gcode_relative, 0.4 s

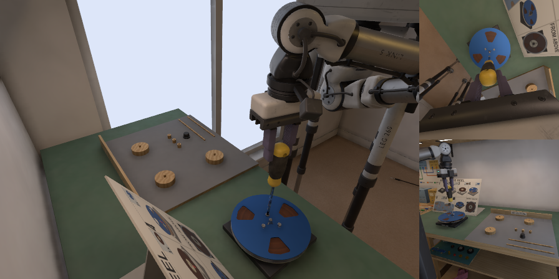R 684 -16 233, -1 1 -100, 85 -53 -1, 31. Camera 1074 124 520, -66 -52 -55, -61 79 -1

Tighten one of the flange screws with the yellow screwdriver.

G91 G1 X0.6 Y1.3 Z-0.1 A-0.3 B0.0 C-47.9 S21.8
